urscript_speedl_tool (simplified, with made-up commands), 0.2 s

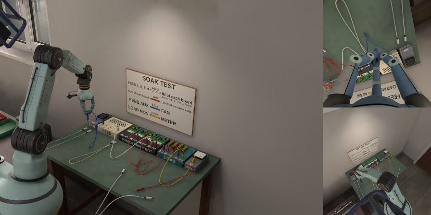R -405 921 1750, 0 100 -1, 9 1 100, 2, tips 0 -7 146, 2 6 149, -13 5 148. Base. Camera 1131, 1 45 89, 100 -3 0

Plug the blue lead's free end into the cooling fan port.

speedl(in_tool([0.013, 0.201, 0.034, 0.00, 0.00, 1.35]), a=5)
rq_move(255)
set_thumb([0.000, 0.000, 0.000])
set_index([0.000, 0.000, 0.000])
set_middle([0.000, 0.000, 0.000])
set_base([0.000, 0.000, 0.00])
